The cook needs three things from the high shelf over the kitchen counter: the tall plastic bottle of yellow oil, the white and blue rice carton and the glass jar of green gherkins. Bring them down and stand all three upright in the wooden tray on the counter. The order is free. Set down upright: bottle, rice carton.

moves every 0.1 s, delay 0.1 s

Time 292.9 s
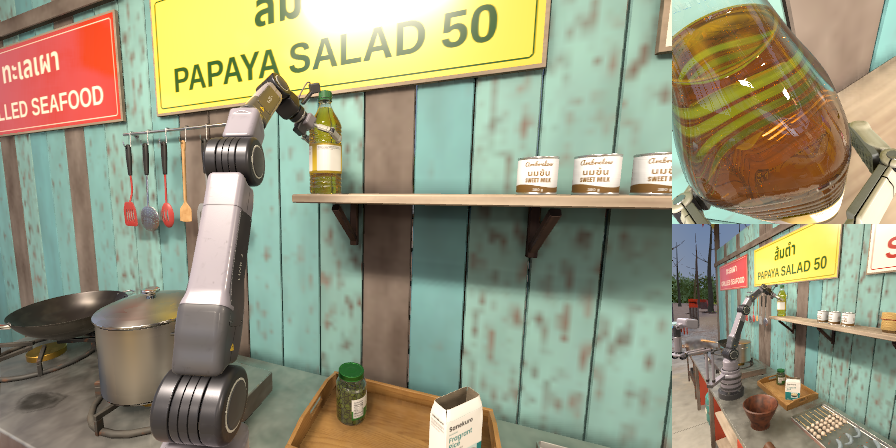C506 R495466460562550560570500429092

hold
R500500500500500500481
hold
hold
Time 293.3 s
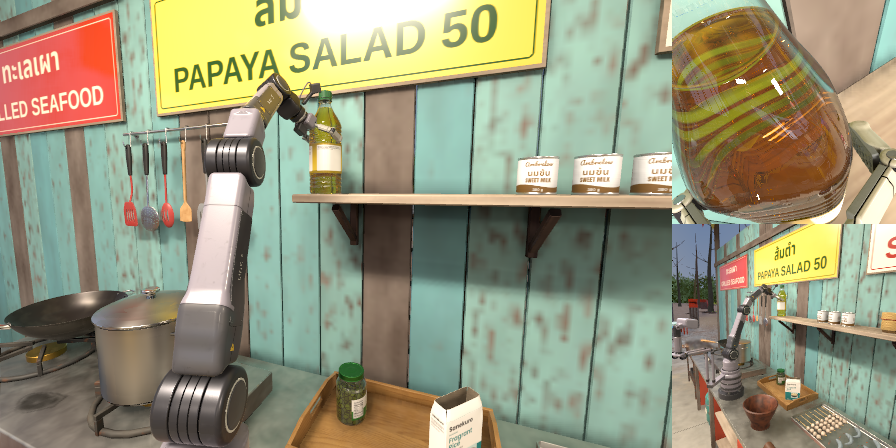C506 R495466460562550561570500429088

hold
R500500500
R500500500500500500500
hold
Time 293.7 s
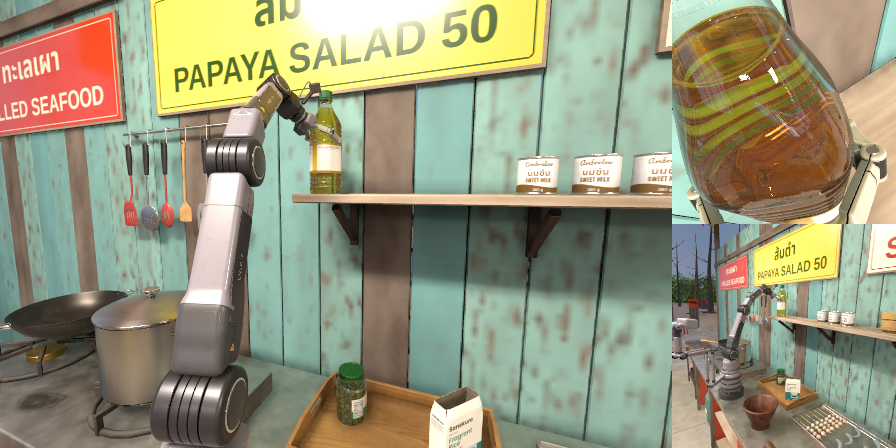C506 R495466460562550561570500429078

R500497500500500500493
R500494499500500500504
R499489497
R497486493
R495488492
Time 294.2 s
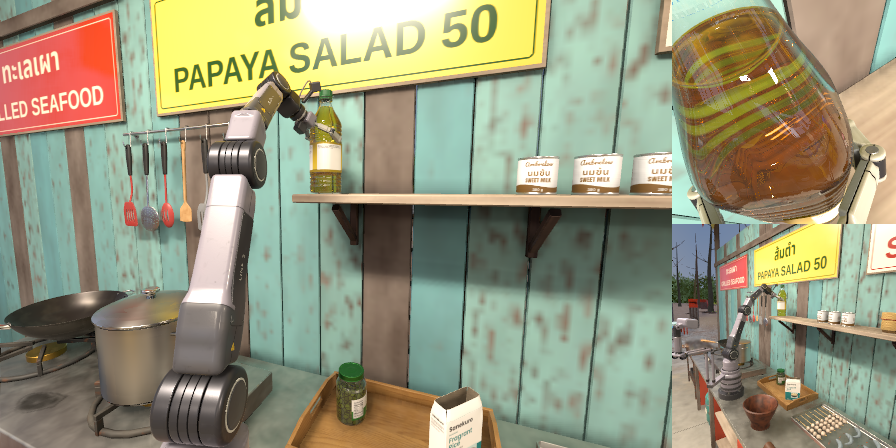C506 R495464460562551560570500429078

R495490492
R496493494
hold
R500498499
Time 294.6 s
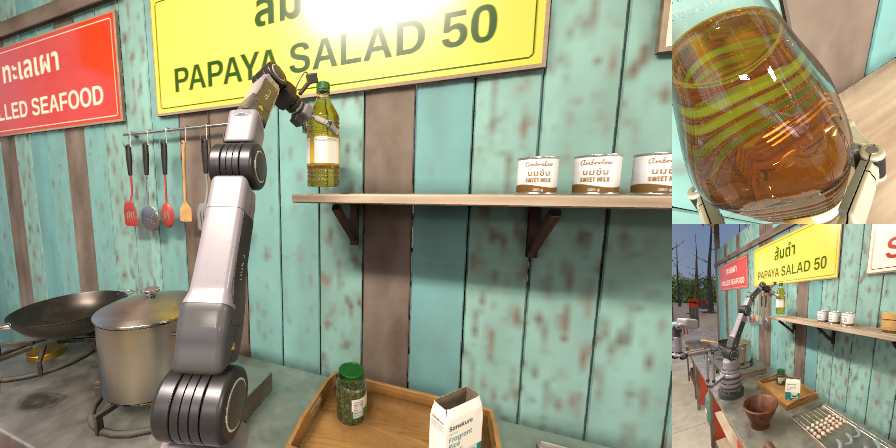C506 R493461457562550561570500429077

hold
hold
R499496492500499500500
R499494483500497500500
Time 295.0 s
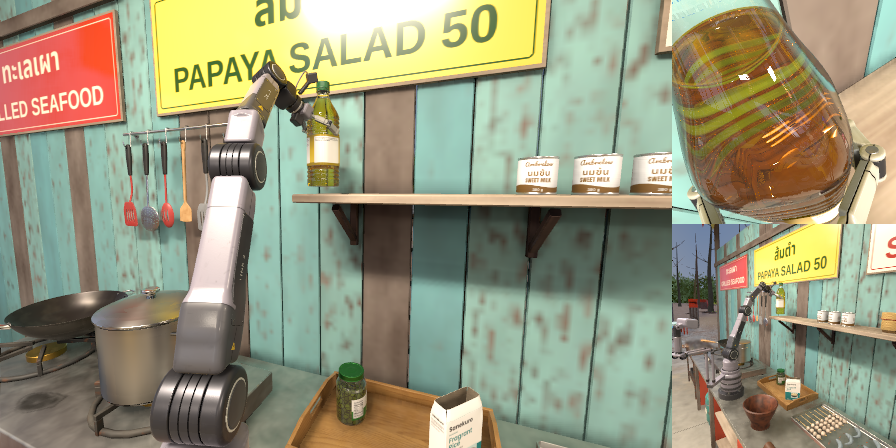C506 R493461457562550561570500429077

R500491471501496500500
R500491462500495500500
R499491452500494500500
R500494447500493500500
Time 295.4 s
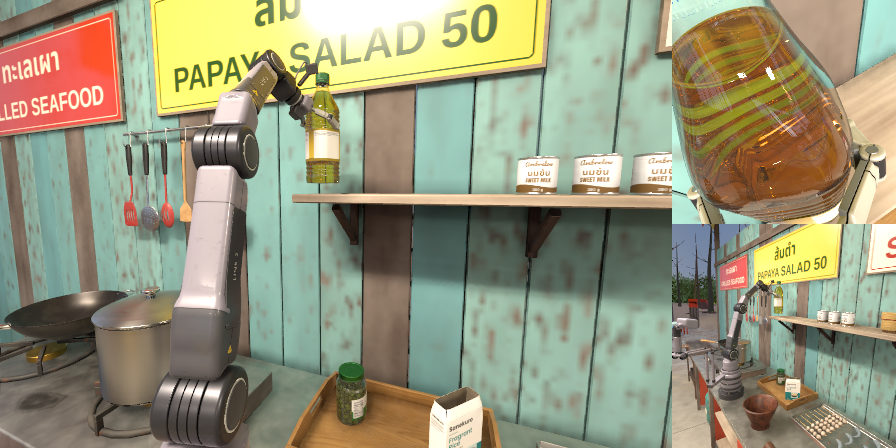C506 R493458447558550564574500433077

R501499444500494500500
R501506444500496500500
R503515449
R506524458
